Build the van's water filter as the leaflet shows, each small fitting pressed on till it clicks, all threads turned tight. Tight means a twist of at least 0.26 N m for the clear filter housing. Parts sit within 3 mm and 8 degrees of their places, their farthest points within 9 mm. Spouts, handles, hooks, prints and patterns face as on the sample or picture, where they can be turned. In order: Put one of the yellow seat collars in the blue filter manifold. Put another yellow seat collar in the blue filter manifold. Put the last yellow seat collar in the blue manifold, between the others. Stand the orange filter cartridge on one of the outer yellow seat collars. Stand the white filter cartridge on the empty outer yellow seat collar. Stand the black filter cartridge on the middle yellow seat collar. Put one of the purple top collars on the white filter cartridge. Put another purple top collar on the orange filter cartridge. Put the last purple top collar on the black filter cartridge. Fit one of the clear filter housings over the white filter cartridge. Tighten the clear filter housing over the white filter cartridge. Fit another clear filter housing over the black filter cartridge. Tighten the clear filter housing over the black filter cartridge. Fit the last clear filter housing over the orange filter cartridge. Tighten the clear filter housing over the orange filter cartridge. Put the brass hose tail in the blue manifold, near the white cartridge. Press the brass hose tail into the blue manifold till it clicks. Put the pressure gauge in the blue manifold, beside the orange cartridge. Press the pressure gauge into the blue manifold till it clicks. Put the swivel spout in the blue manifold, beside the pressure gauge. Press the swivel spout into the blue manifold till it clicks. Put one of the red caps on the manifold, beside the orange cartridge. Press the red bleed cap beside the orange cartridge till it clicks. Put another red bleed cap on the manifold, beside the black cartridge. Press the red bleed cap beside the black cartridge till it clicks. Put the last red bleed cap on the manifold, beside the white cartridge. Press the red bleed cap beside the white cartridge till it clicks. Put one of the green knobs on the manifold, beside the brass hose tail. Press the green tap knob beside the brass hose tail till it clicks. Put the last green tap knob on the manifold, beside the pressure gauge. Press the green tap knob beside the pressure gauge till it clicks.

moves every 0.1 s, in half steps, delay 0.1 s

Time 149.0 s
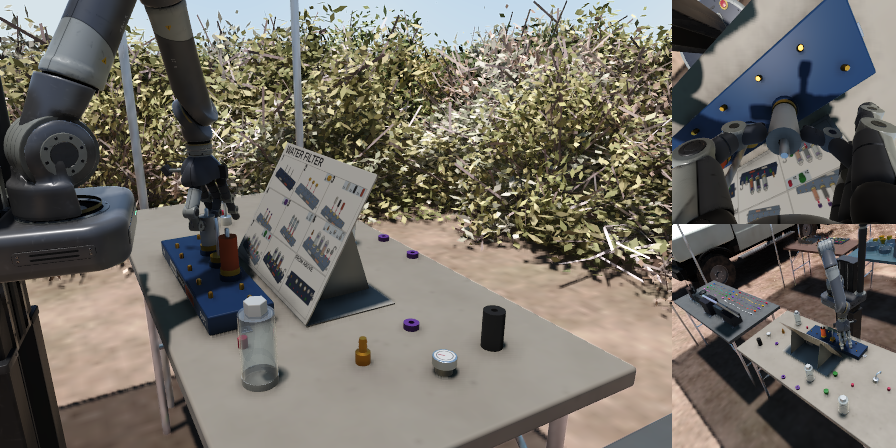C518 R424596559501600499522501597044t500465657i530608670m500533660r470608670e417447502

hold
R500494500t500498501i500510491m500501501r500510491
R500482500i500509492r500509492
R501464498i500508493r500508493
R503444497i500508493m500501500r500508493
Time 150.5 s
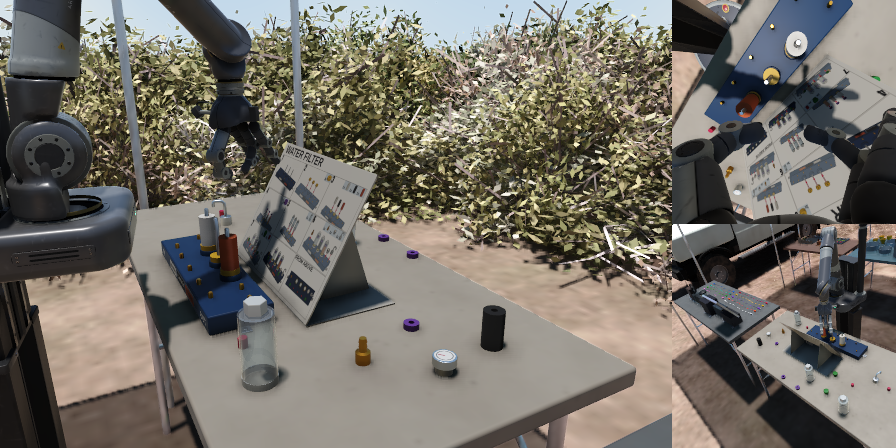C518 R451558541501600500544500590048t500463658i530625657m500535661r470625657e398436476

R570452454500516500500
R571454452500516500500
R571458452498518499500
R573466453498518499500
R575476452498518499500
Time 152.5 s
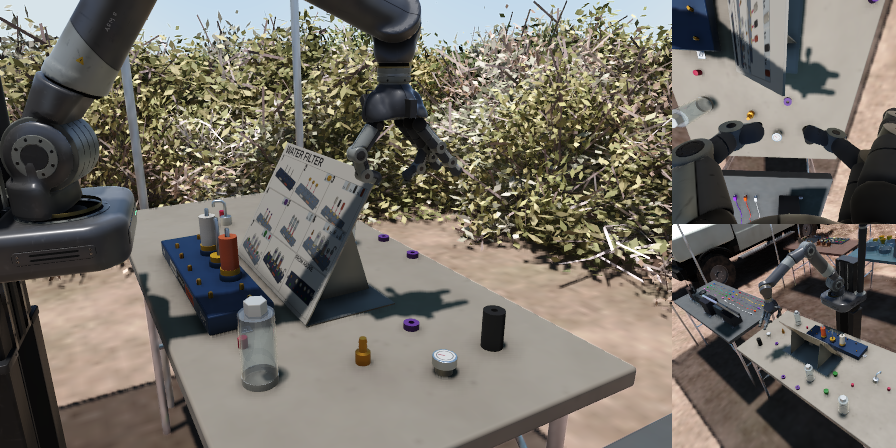C518 R533557488500600500591500542048t500463658i530625657m500535661r470625657e442453471

R560568460501514498500
R560568460501514498500
R560568460501514498500
R560568462499514498500e557560484
R562568462499514498500
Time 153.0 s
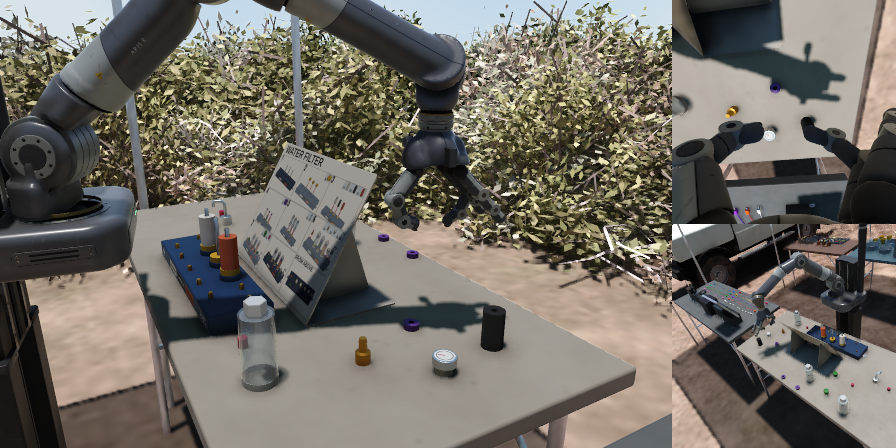C518 R550576477499600500596501529048t500463658i530625657m500535661r470625657e459468468

R562568462501514498500
R560568460501514498500
R560568460501514498500
R557564463501514498500
R551558469501512498500
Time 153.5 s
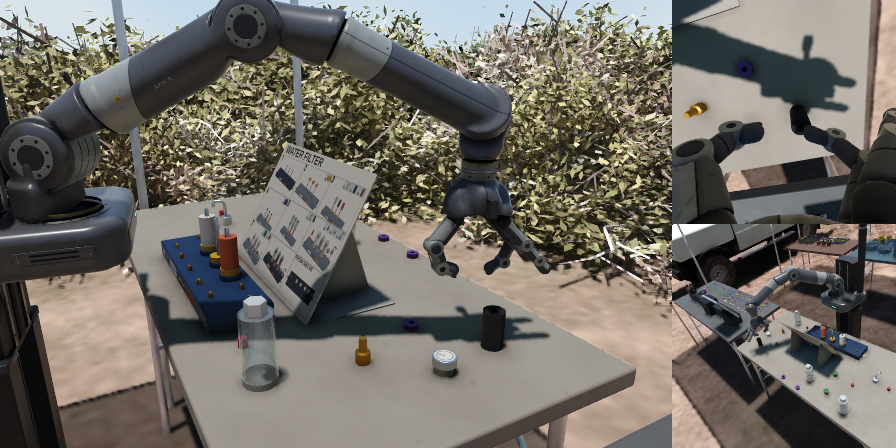C518 R566594466499600500599501516048t500463658i530625657m500535661r470625657e474491464

R541546475499510498500
R528530483499506498500
R516516490501504498500
R506506495
hold
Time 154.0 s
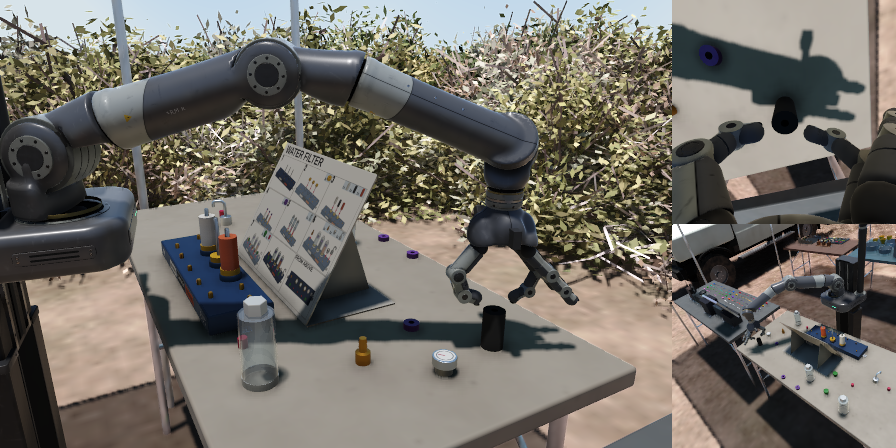C518 R573602461499600500600501510048t500463658i530625657m500535661r470625657e479503463

hold
hold
R502510501
R502520501
R499528502
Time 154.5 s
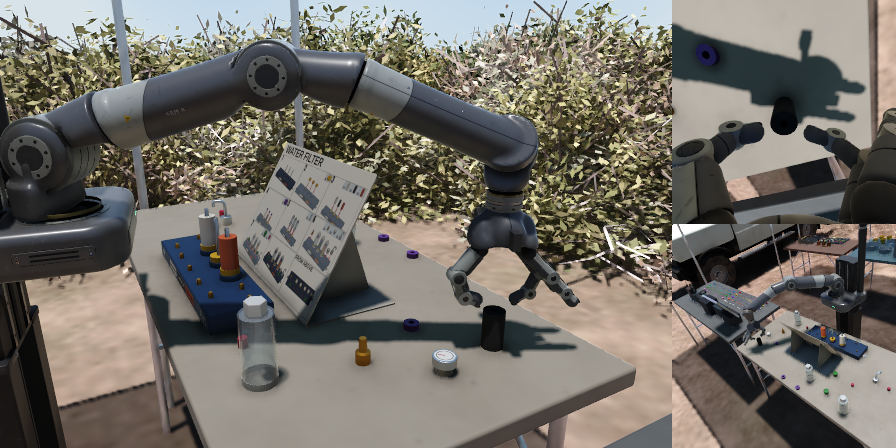C518 R573604461500600500600500510048t500463658i530625657m500535661r470625657e479504463

R499530502
R500530500
R500524500
R500520500
R500514500
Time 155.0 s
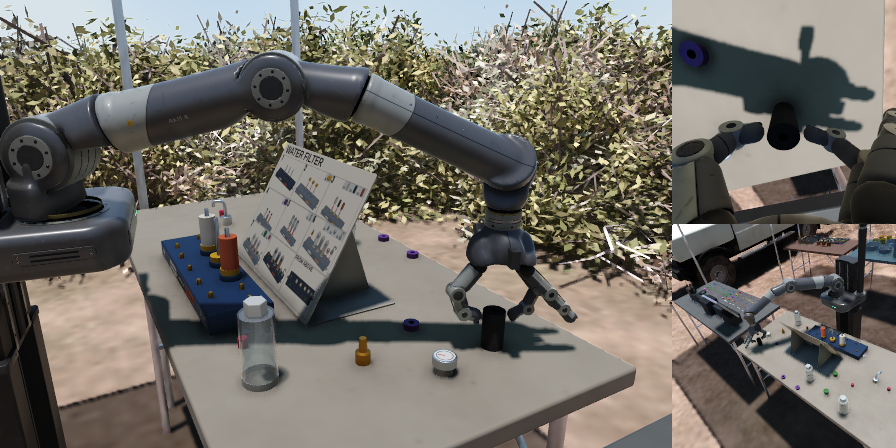C518 R573611462499600500600500510048t500463658i530625657m500535661r470625657e481508463

R500508500
hold
hold
hold
Rt500508499m500492499
Rt500511499m500488499
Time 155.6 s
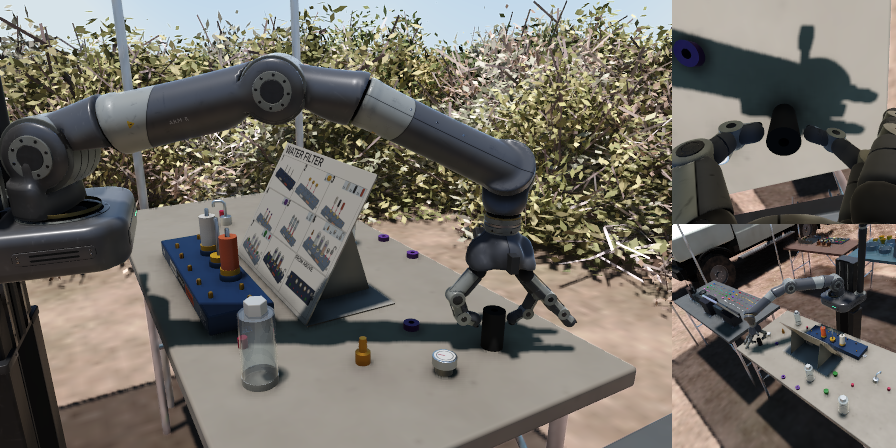C518 R573612462500600500600500510046t500464658i530625657m500534661r470625657e481509463

hold
Rt500502500m500495500
Rt500505497i500498502m500490495r500498502
Rt500512494i500494505m500478488r500494505
Rt500518490i500493506m500471482r500493506
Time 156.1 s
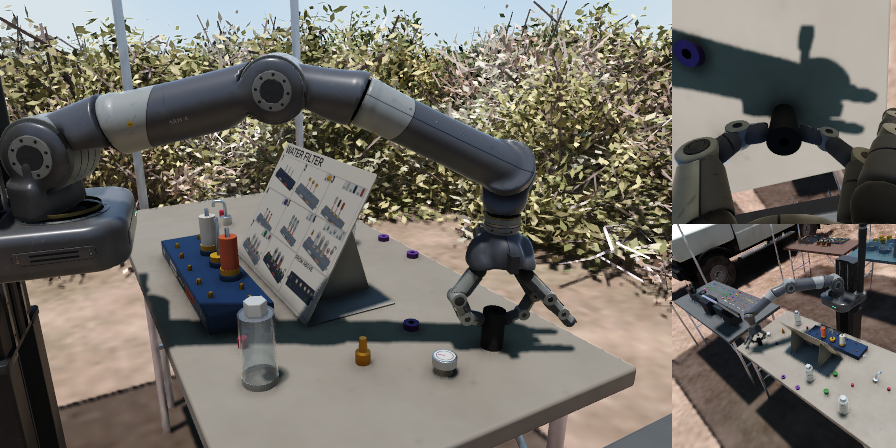C518 R573612462500600500600500510032t500471657i530623659m500526660r470623659e481509463

Rt500517491i500492506m500472484r500492506
R498492499t500518492i500492506m500471484r500492506
R498482501i500492506r500492506
R490466505500498500500i500492505r500492505
R478450512500494500500t500517492i500492505m500472485r500492505
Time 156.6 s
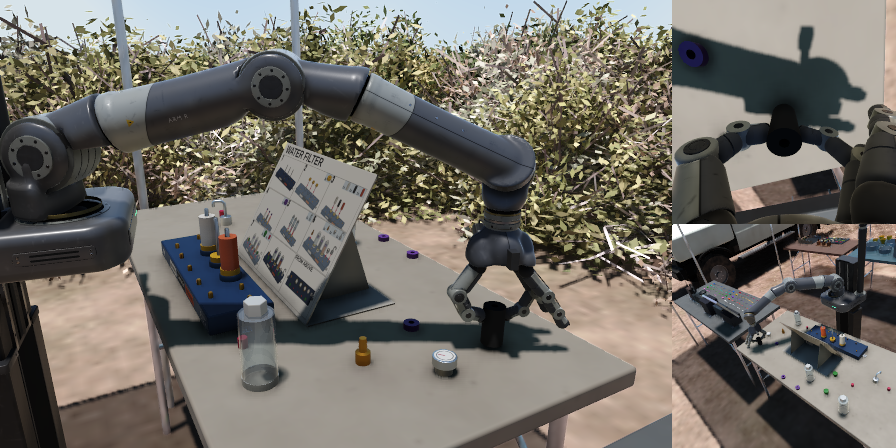C518 R572609462500600500599500510031t500472657i530610668m500526659r470610668e480505463

R467434519500492500500t500516493i500492505r500492505
R455426526500492500500i500492505m500473486r500492505
R447424530500490500500i500493504r500493504
R445424531499488502500t500515493i500496502m500474486r500496502
R445424531499488502500
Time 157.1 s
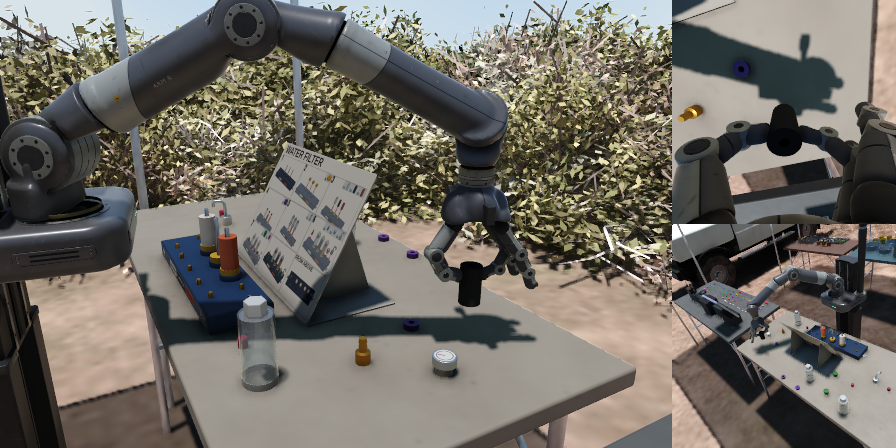C518 R560589469501600500598499519031t500472657i530599675m500526660r470599675e469481466

R445424531499488502500i500498501m500475487r500498500
R443424531499488502500
R443424531499490502500r500497501
R444424533499490502500
R444424533501488502500
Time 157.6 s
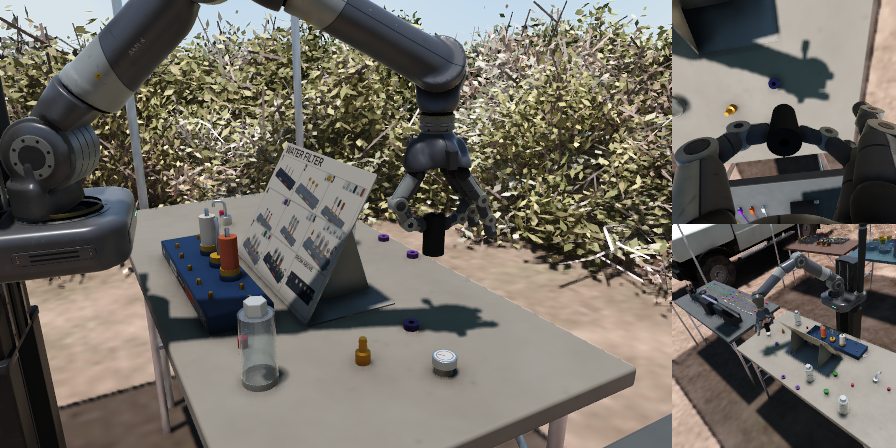C518 R544568478501600500595499530031t500472657i530598676m500526660r470596676e452461468

R444424533501488502500
R445424531499488502500
R445424531499488504500
R444426533499488504500
R442432535499488502500
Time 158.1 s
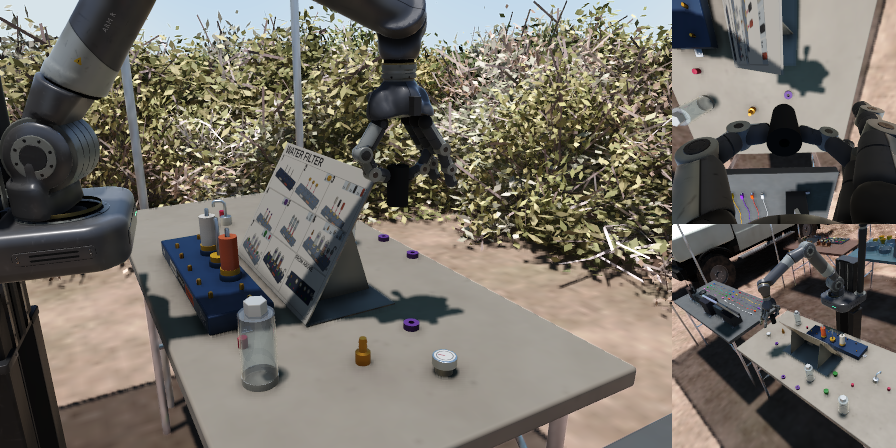C518 R528547487501600500591500541031t500472657i530598676m500526660r470595676e435449470

R437442535499488502500
R432460538501488502500
R429478541501486502500
R424492544499484502500
R422500545499484502500
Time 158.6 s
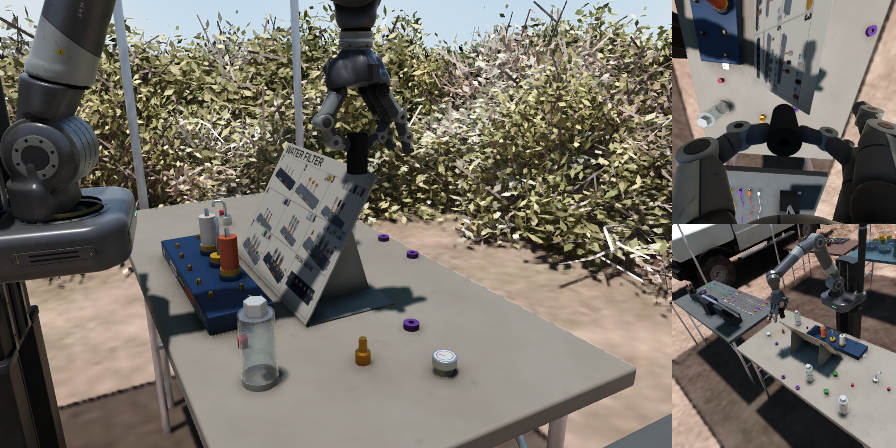C518 R509538498500600500585500552031t500472657i530598676m500526660r470595676e418441471

R419506547499484502500
R420508545499484502500
R422512543499484502500
R422516545499484502500
R422522545502484501500
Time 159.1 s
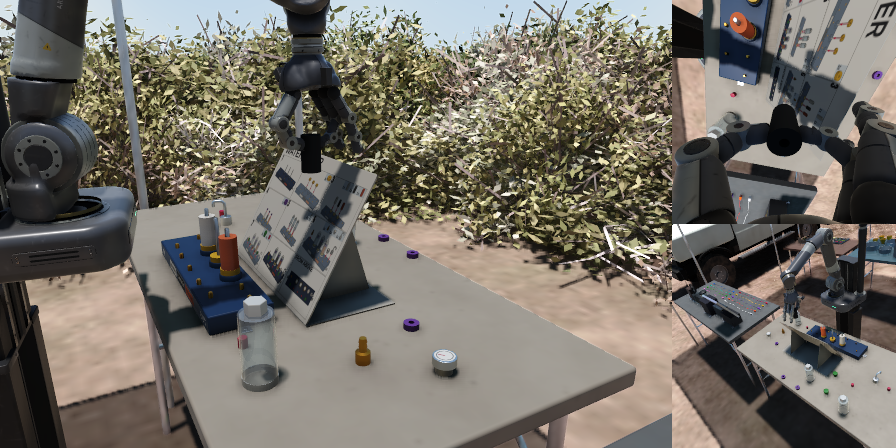C518 R487541510500600499576500565031t500472657i530598676m500526660r470595676e403437472

R422528543502484501500
R425532542499484502500
R427536541499486502500
R427540543502486501500
R425542540502484501500
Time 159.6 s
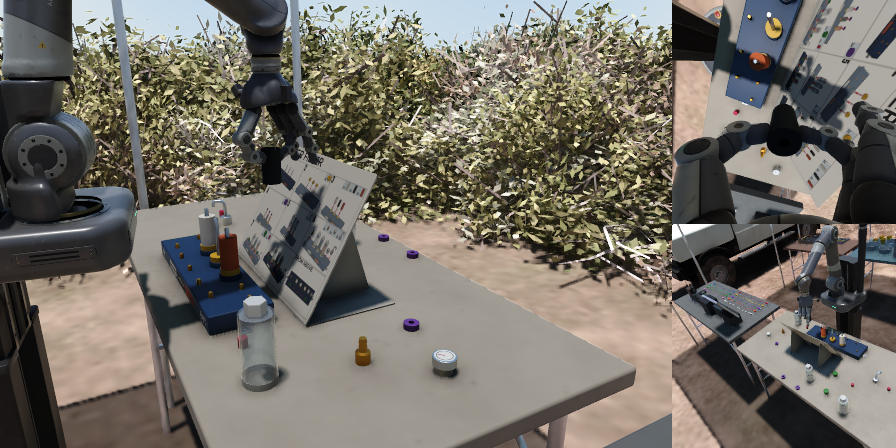C518 R466551522500600500565500576031t500472657i530598676m500526660r470595676e394436472

R425540540500484500500t500514494i500499500r500499500
R427542543499486502500
R428542543499486502500
R427542541502486501500i500498501
R430540537502486501500
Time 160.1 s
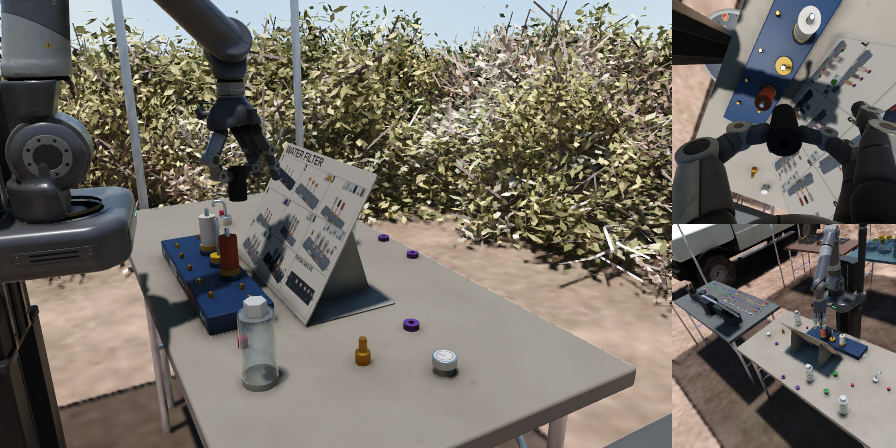C518 R445563534500600499554501584031t500472657i530596676m500526660r470594676e393436474

R440534532502488501500
R455526526502490501500
R470520518
R483510509500496500500
hold
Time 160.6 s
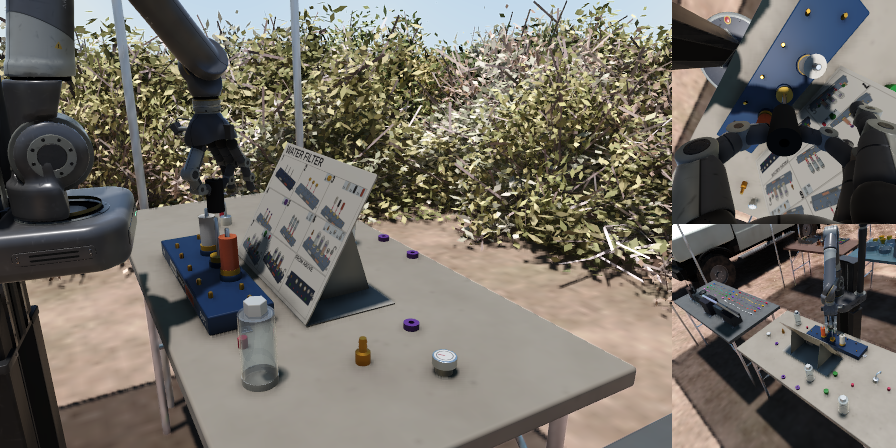C518 R434570540500600499547501588031t500472657i530595677m500526660r470594676e395436476

R500500500
R500500500501500502500
hold
hold
R500508500502500499500
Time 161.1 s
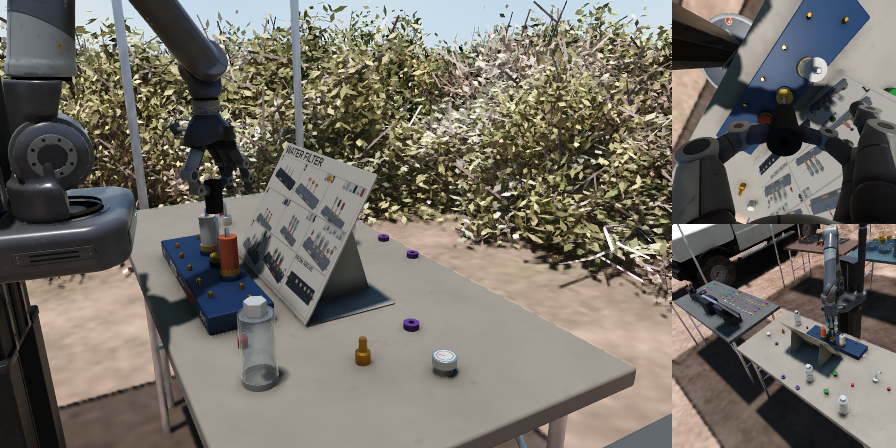C518 R434570540499600500546501589031t500472657i530595677m500526660r470594676e395436477

R500516500
R499518498502500499500
R501516498
R500516500
R500520500
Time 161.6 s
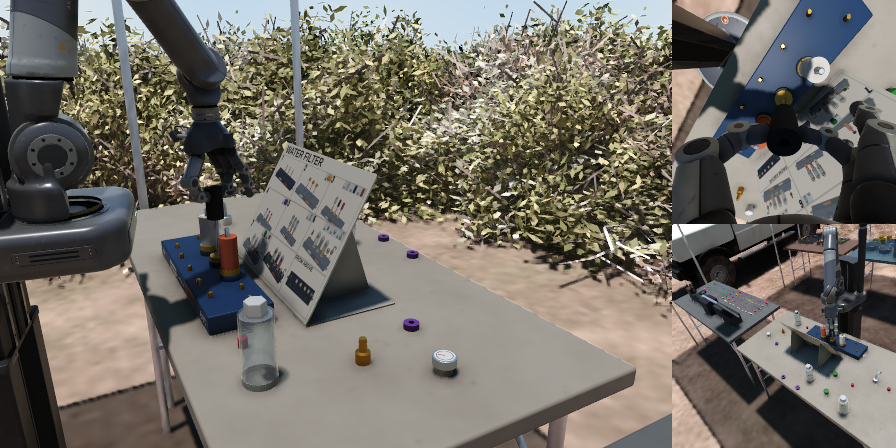C518 R434574540500600501546499589031t500472657i530595677m500526660r470594676e398437478

R500528500
R500538500
R500546500
R500550500
R500546500
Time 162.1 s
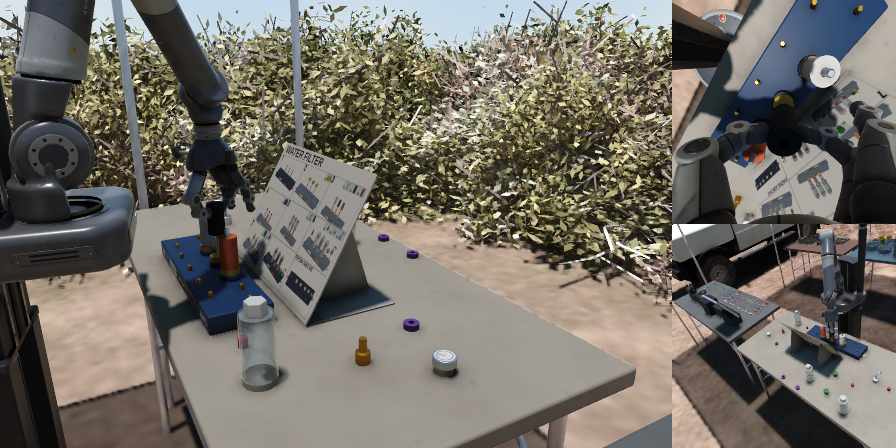C518 R434586540500600501547499589031t500472657i530595677m500526660r470594676e407439484

R498540499
R499534498e533512521
R500530500e528510517
R500522500e519510514
R500514500
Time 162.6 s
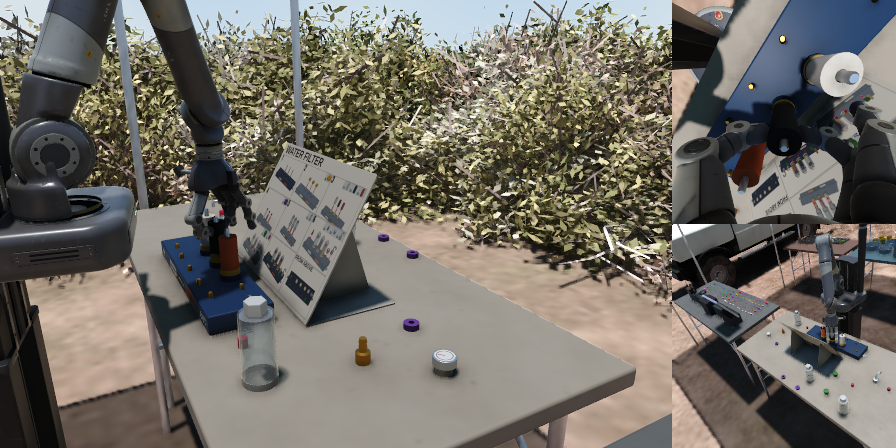C518 R434595540500600501547499588031t500472657i530595677m500526660r470594676e415442489

R498506499
hold
hold
hold
R501500498t500507497m500487494
R502502499t500500499m500499500
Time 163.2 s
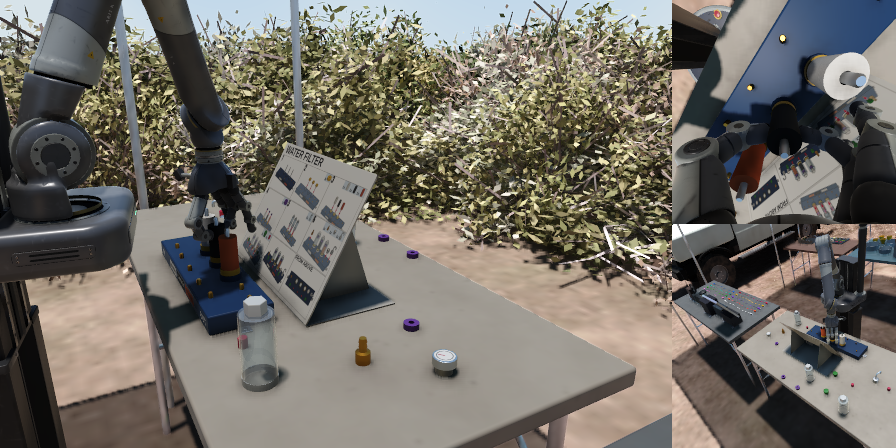C518 R433596540500600501546499589031t500472657i530595677m500526660r470594676e416443490

Rt500498500m500501500
Rt500497500m500502500
Rt500497500m500503500
Rt500494501i500509496m500505500r500509496
Ri500517491m500505500r500516491
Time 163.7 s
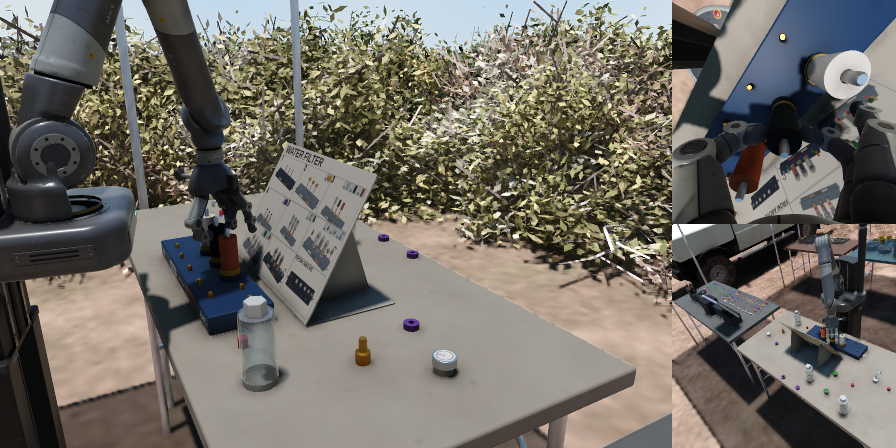C518 R434596540500600501546499589040t500467657i530597676m500530660r470596675e416443490

Rt500497501i500521487m500503500r500517491
R498498499t500499500i500517488r500516490
R498488499i500513490r500513491
R500472500i500509493r500511491
R502452499500502500500
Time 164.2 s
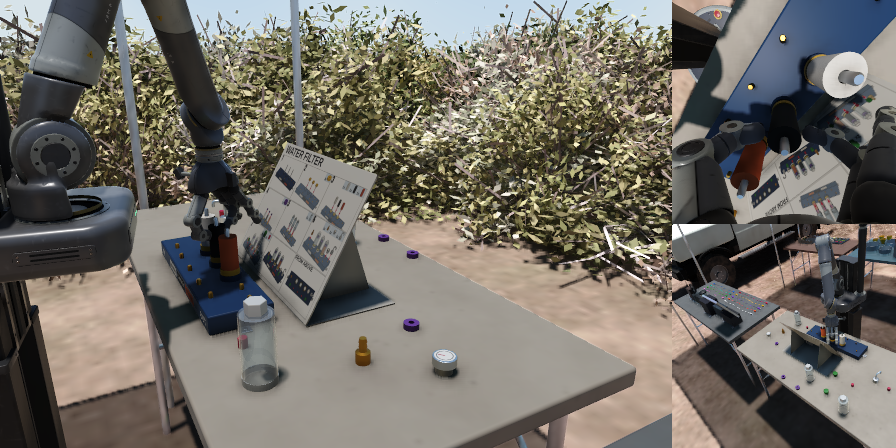C518 R434593540500600501546499589046t500464658i530622659m500533660r470620661e414442488

R507436496i500502498
R518426489500504500500i500502498r500502498
R530424482498508499500i500503497
R545430474498512501500
R558438467499514502500
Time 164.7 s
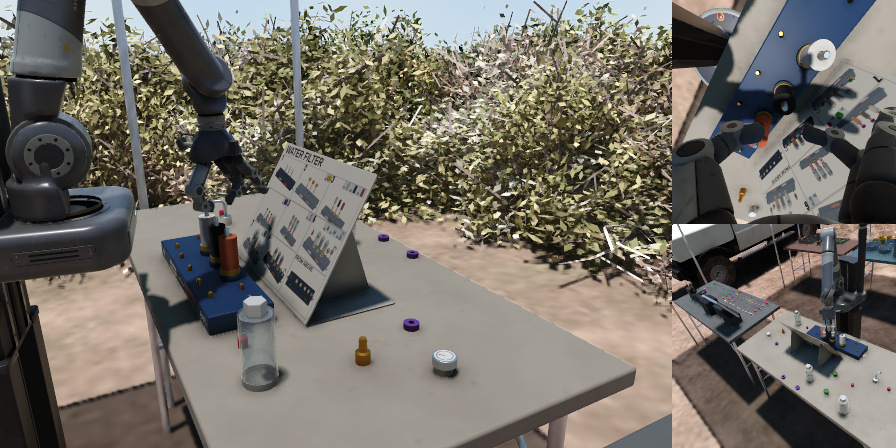C518 R440574536501600501552499586046t500464658i530622659m500533660r470624657e399436477

R565444463499516502500
R568446462498516501500
R568448462498516499500
R568450462500516500500
R568448462500516500500
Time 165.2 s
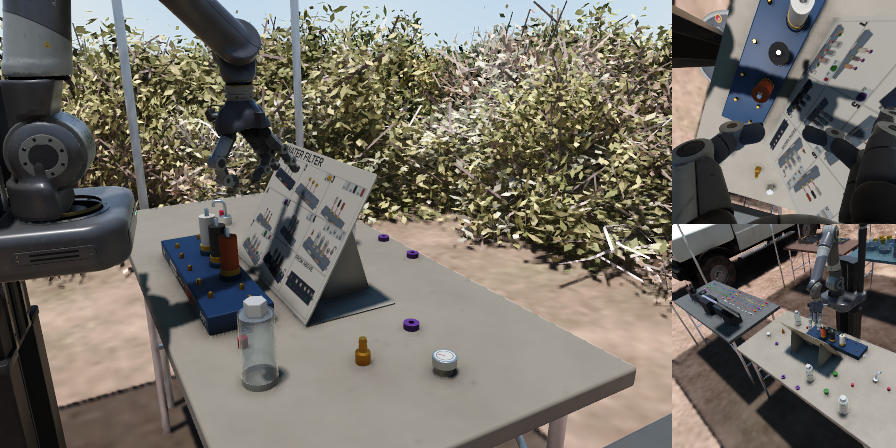C518 R459559526500600502564499577046t500464658i530622659m500533660r470624657e394436473

R567448459498518499500
R567452459498518499500
R568456462498516499500
R573466459498516499500
R573478457498518499500
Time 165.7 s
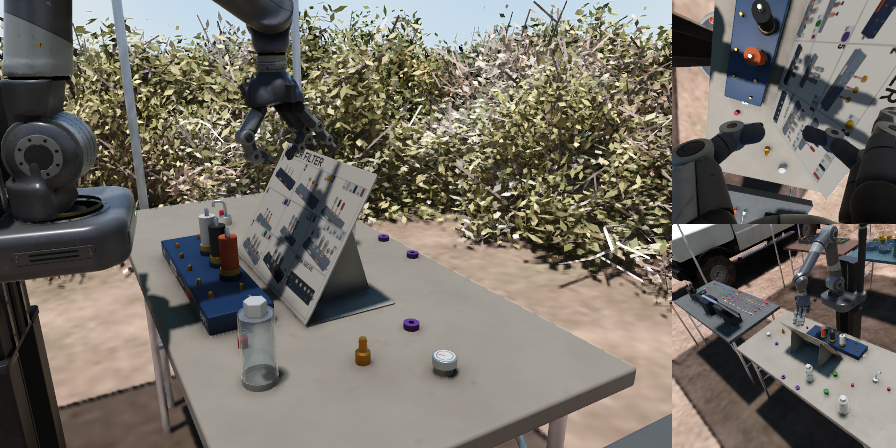C518 R478546515500600501576499565046t500464658i530622659m500533660r470624657e398436472

R575488458500518500500
R576494456500518500500
R576500456498518499500
R578502457499520498500
R576502456501520498500
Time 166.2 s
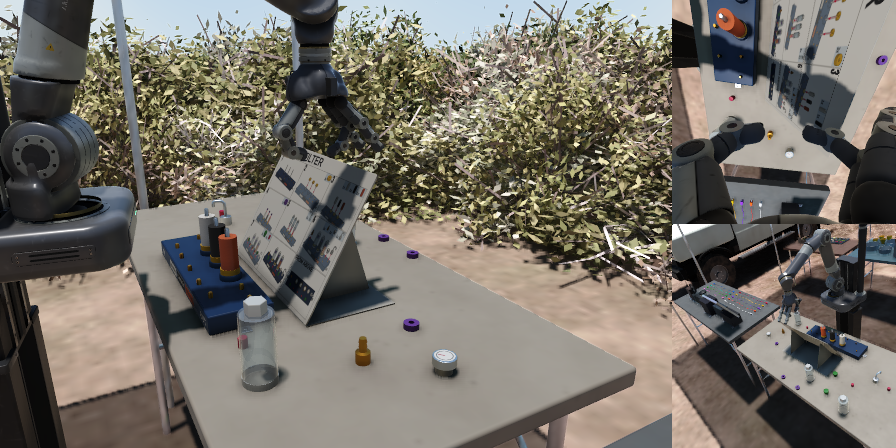C518 R499544503500600500586500550046t500464658i530622659m500533660r470624657e412439471

R576504456500518500500
R573512457500518500500
R571524459499516498500
R566540461499516498500
R561554464501516498500
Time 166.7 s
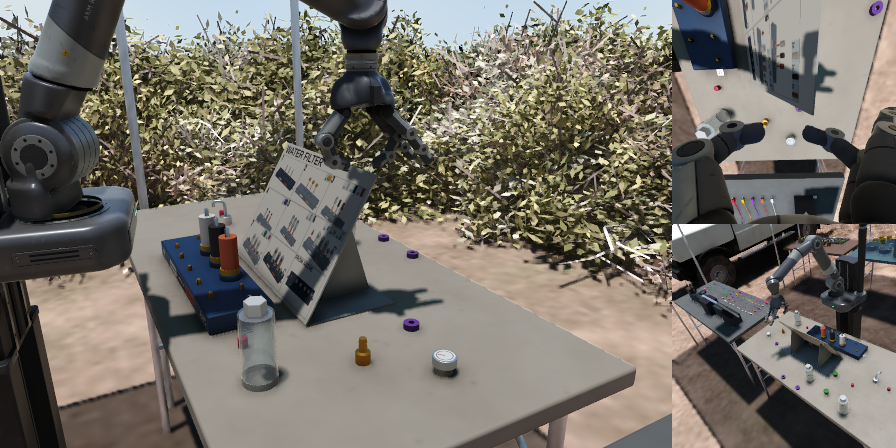C518 R519550491500600500594500535046t500464658i530622659m500533660r470624657e429445470

R555566469501514498500
R553572470498512499500
R548578473499510498500
R545582476501510498500
R533588481501510498500
